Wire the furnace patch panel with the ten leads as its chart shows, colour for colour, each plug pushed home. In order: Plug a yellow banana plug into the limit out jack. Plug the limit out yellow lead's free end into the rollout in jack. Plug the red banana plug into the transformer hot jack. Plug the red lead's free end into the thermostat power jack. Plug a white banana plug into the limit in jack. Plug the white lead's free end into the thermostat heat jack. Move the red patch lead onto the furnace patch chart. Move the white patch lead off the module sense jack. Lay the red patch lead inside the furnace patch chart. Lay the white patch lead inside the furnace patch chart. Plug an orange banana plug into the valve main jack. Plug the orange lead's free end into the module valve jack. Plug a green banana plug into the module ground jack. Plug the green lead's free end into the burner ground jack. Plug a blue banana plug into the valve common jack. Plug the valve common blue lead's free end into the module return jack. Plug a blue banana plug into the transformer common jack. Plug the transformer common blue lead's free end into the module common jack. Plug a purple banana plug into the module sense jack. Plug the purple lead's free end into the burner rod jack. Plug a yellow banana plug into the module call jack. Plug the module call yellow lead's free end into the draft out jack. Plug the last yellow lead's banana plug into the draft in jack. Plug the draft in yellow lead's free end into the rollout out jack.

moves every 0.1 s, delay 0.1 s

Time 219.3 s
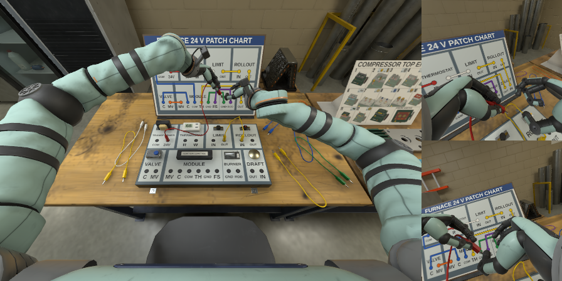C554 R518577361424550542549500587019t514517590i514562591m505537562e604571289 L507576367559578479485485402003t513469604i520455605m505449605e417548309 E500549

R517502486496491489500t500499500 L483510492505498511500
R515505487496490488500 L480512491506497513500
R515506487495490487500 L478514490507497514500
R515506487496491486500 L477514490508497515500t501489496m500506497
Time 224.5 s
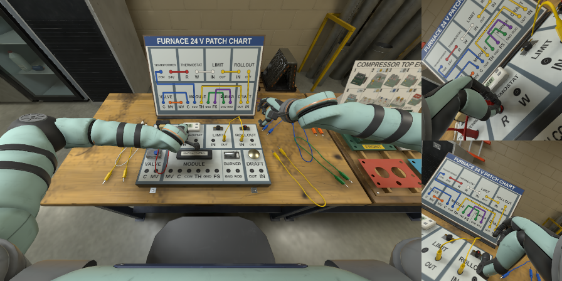C554 R543588341464592518508484598023t514514591i514564591m505537562e622549274 L472624346497599515498515401000t512467603i519460604m505449605e403561302 E500549

Lt500501500i500499500m500498500
Lt500502500i500498500m500498500
Lt500502500i500497500m500498500
Lt500506500i501491501m500495500
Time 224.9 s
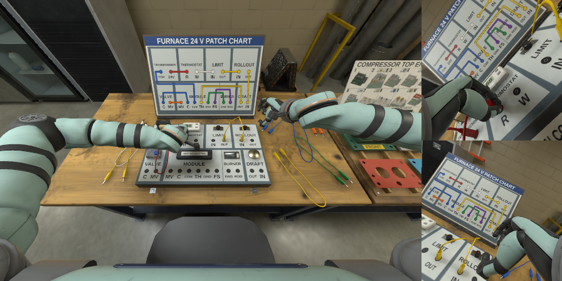C554 R543588341464592518508484598023t514514591i514564591m505537562e622549274 L472625346497599515498514401004t513469604i520459604m505446605e403561302 E500549

Lt500513500i501479500m500489500
Lt500514501i501475500m500488500
Li499478499m500493500
Li499493500m500499500
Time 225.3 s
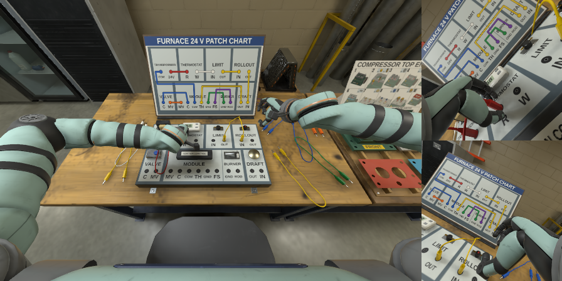C554 R543588341464592518508484598023t514514591i514564591m505537562e623549274 L472625346497599515498514401031t513481604i521438604m505435605e403561301 E500549

Li500501501m500502500
hold
Lt500501500
hold
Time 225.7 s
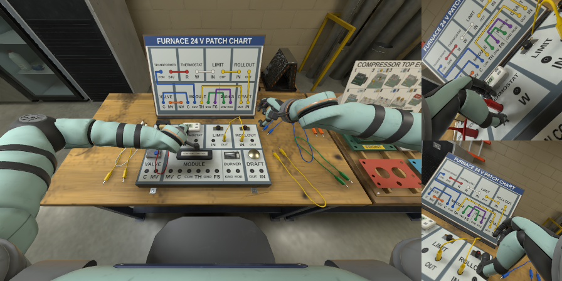C554 R543588341464592518508484598023t514514591i514564591m505537562e623549274 L472625346497599515498514401036t513485605i520436605m505436605e403561301 E500549

hold
L500494499
L500488499
L500480498e499486502
L500471497
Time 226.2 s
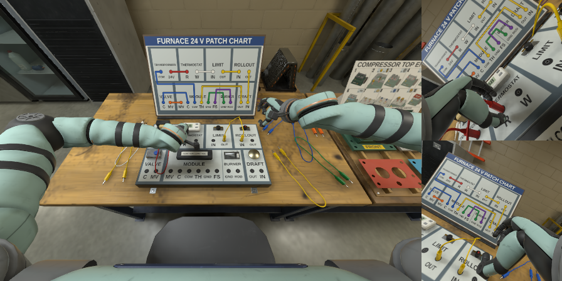C554 R543588341464592518508484598023t514514591i514564591m505537562e623549274 L472623346497599515498515401036t513485605i520436605m505436605e403560301 E500549

L498465497499501500500
L495464498499503500500t500503500i500498500m500497500
R499499499 L490467501498506501500t500508500i500492500m500492500
L484474503496509501500t500509500i500491500m500491500
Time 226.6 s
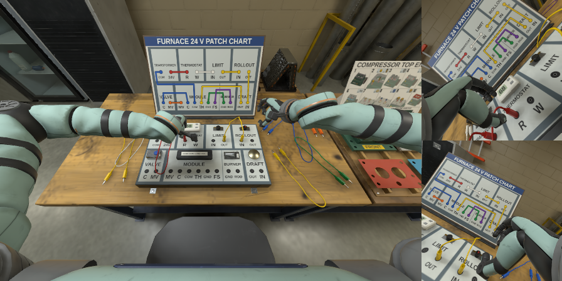C554 R543588341464592518508484598023t514514591i514564591m505537562e622549274 L471609345497599514496514401037t513485605i520436605m505436605e400550301 E500549

L478482504495512500500
L474487505495515500500
L472491505495517501500
R499498499500500499500 L471493505495517501500
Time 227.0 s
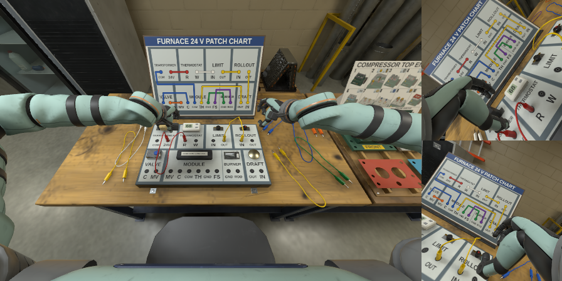C554 R543589341464592518508484598023t514514591i514564591m505537562e623549274 L462601347498600508478507403054t513494605i520427605m505427605e390542294 E500549

L470494506495518500500
R500499499 L470494506496518500500
L470493506498518500500
L470493505499518500500
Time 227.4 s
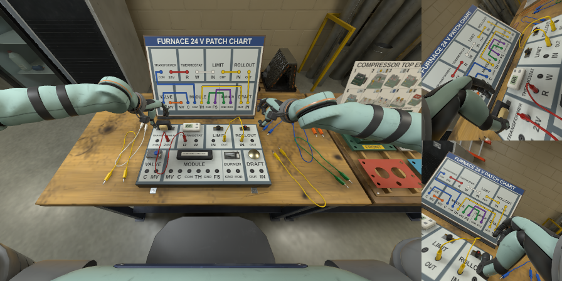C554 R543588341465592518508484598023t514514591i514564591m505537562e623549274 L450598350498600501452500412054t513494605i520427605m505427605e382538285 E500549

L469494505500519500500
L469494506500519500500
L470493506500519500500
R500499499 L470493505500519500500
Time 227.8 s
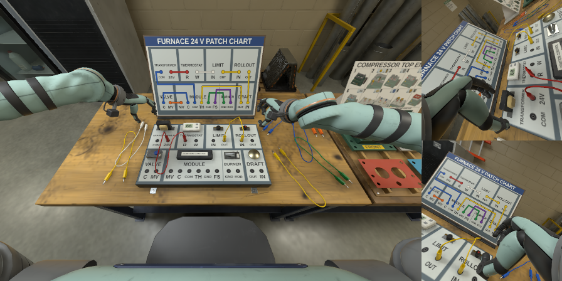C554 R543589341465592518507484598023t514514591i514564591m505537562e623549274 L436596353499600501429500429054t513494605i520427605m505427605e377537279 E500549

L470494505499518500500
L471494505499518500500
L474494504500517500500
L478494504500514500500
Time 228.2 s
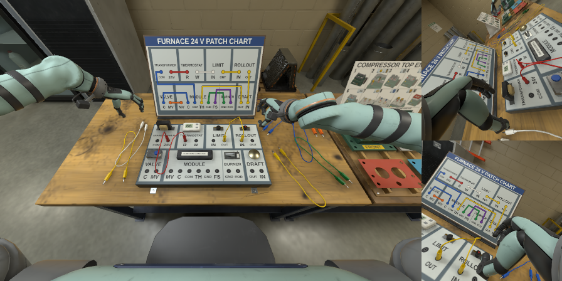C554 R543589341465592518508484598023t514514591i514564591m505537562e623549274 L422594356500600500412500452054t513494605i520427605m505427605e377541279 E500549

L485495502500510500500
L491497500500506500500
R500499499501500500500
hold
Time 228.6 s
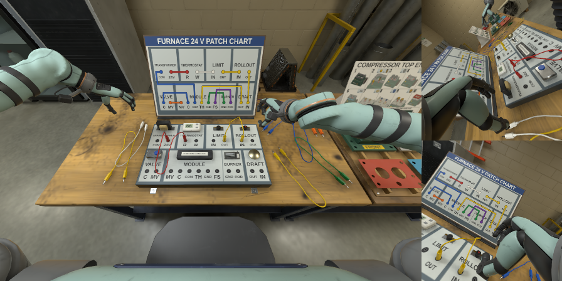C554 R543589341465592518508484598023t514514591i514564591m505537562e623549274 L415592358501600500406501467054t513494605i520427605m505427605e379543281 E500549

hold
hold
Lt500502500i499498500m500504499
Lt500507500i497492500m499518492
L500498499500501500500t500512500i494487500m499530477
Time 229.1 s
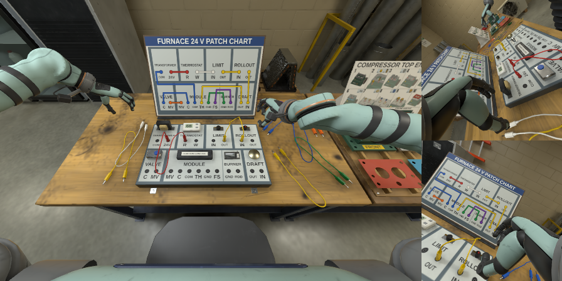C554 R543589341465592518508483598023t514514591i514564591m505537562e623549274 L415592358500600500406500467054t513494605i520427605m505428605e379543281 E500549

Lt500514499i494487499m500530466
Lt500510498i497492498m500519468
L501499499i498497499m500507480
Li498499499m501502493
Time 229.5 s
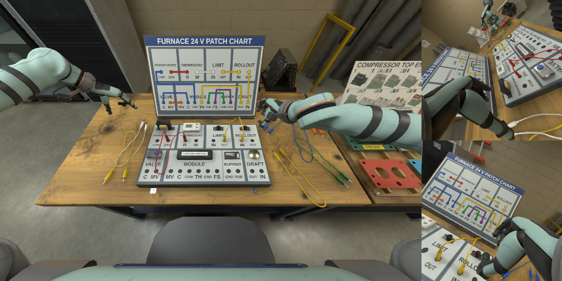C554 R543589341465592518508483598023t514514591i514564591m505537562e623549274 L415592358500600500405500468058t513508604i514412604m504462573e379543282 E500549

Lm500500496
Li499498499
hold
Ri500500501
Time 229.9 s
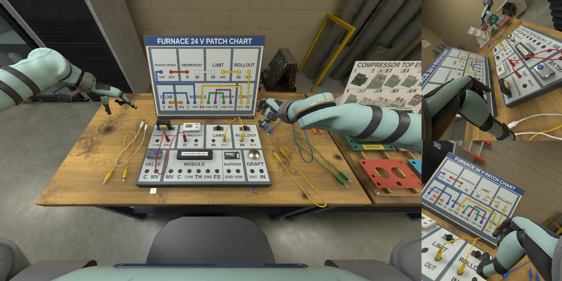C554 R543589341465592518508483598023t514514591i514564591m505537562e623549274 L415592358500600500405500468059t512510603i513414605m505463563e379543282 E500549

Rt500498503i500504505m500500504
Rt500492510i501512512m499505521
Rt501482513i502520512m499527538
Rt500478509i506520507m500548537
Rt500483503i505512502m501543522
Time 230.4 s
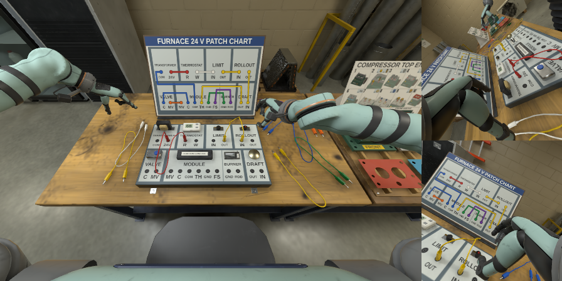C554 R543589341465592518508483598040t514507600i514577603m504541583e623549274 L415592358500600500405500468059t512510603i513413605m505463563e379543282 E500549

Rt499491500m501531506
Ri502501500m501514500
Rt499499500
hold
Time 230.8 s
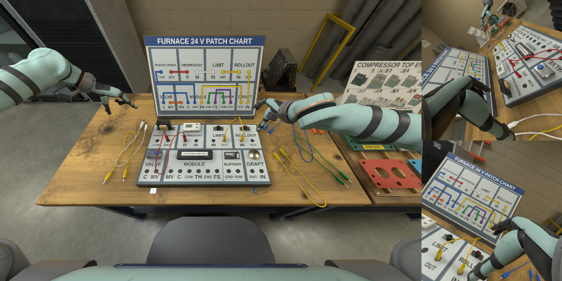C554 R543589341465592518508483598081t513490603i519588605m505587606e623549274 L415592358500600500405500468059t512510603i513413605m505463563e379543282 E500549

Rm500501500
Rt500503501i500497501m500497500 Lt500493501i500504501
Rt500508501i500491501m500491500 Lt500489498i500509497
Rt500512501i500489501m500488500 Lt500486492i500512491
Rt500512500i500488500m500488500 Lt500493494i500509489
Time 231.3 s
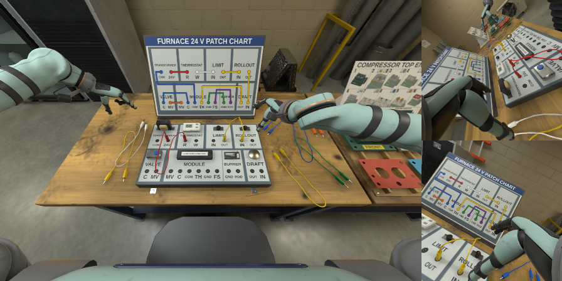C554 R543589341465592518508483598081t513492604i520586605m506586605e623549274 L415592358500600500405500468051t513504604i513418606m505463563e379543282 E500549

Rt500511500i500489500m500488500 Lt500496495i500502494
Rt500511500i500489500m500488500 Lt500497498i500499500
Rt500503500i500499500m500498500 Lt500492498i500505501m500500498
Rt500507500i500498500m500498500 Lt500497499i500503499m500500499
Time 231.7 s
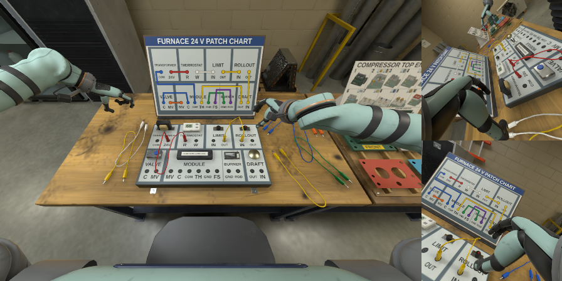C554 R543589341465592518508483598052t513507605i520571606m506571605e623549274 L415592358500600500405500468038t513495597i513426597m505463563e379543282 E500549

Rt500502500i500497500m500497500 Lt500495499i500507498m500500498
Rt500504500m500495500 Lt500492500i501509498m500500497
Rt500504500i500496500m500495500 Lt500491499i501509498
Rt500503500i500499500m500499500 Lt500505499i500494500m500500502
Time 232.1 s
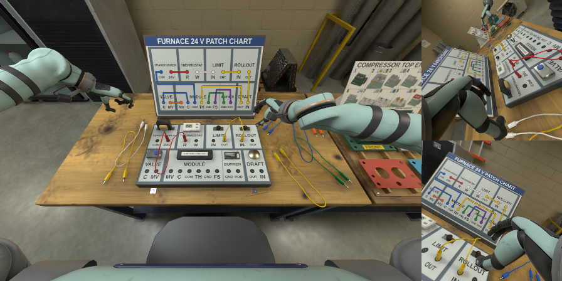C554 R543589341465592518508483598044t513511605i520567606m506567606e623549274 L415592358500600500405500468028t513489596i513433596m505463560e379543282 E500549

Rt500508499i500496499m500496499 Li499490500
Rt500501500i500499500m500498500 Lt500509499
Rt500505499i500496499m500496499
Rt500497500i500500501m500501500
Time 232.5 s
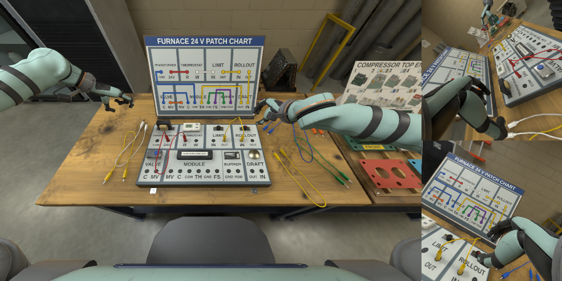C554 R543589341465592518508483598034t513517604i520564605m506563605e623549274 L415592358500600500405500468034t513492595i513428595m505463562e379543282 E500549

hold
Ri500501500
hold
B500501499
B498508493
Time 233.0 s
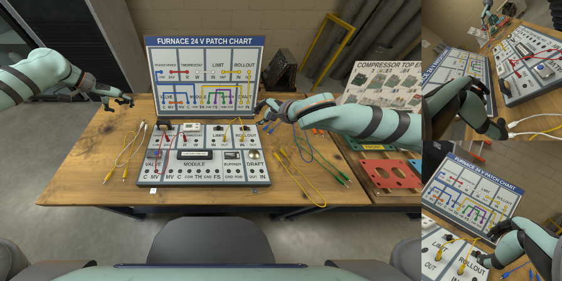C554 R543589341465592518508483598037t513515604i520564605m506564605e623549274 L415592358500600500405500468036t513494594i512427595m505463562e379543282 E500549

B496521481
B494533469
B493544460
B492553452
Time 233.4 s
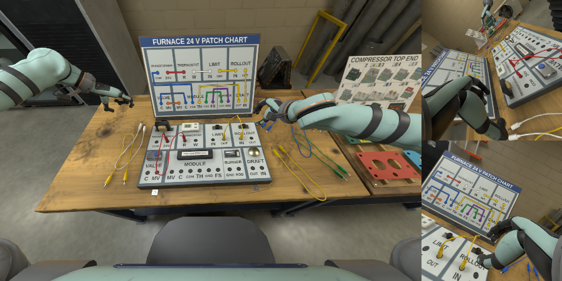C554 R542589341465592518508483598037t513514604i520564605m506564605e620549274 L414592358500600500405500468036t513494594i512427595m505463562e376543281 E500549

R497498499 B491557447
B491558446
B492557448
B492551453
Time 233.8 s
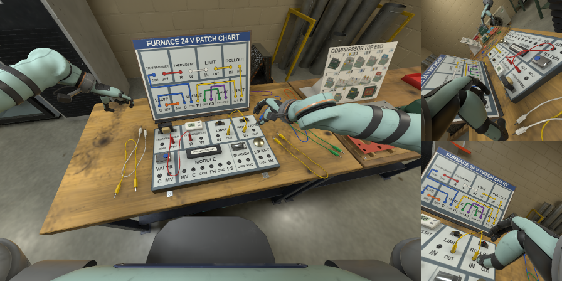C554 R543588341465592518507483598037t513514604i520564605m506564605e623549275 L415592358501600500405501468036t513494594i512427595m505463562e380543282 E500549

B493542461
B495531472
B497518484
hold
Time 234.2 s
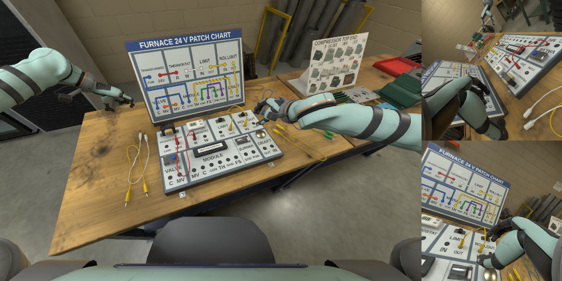C554 R544588341466592518507483598037t513514604i520564605m506564605e625549274 L416593358501600500405501468036t513494594i512427595m505463562e381543282 E500549

hold
hold
hold
hold
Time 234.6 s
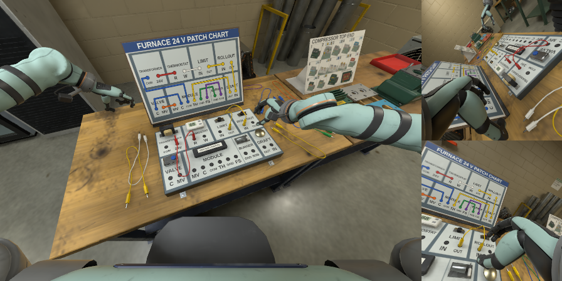C554 R543589341465592518508483598037t513514604i520564605m506564605e622549274 L415592358500600500405500468036t513494594i512427595m505463562e378543282 E500549

hold
hold
hold
hold
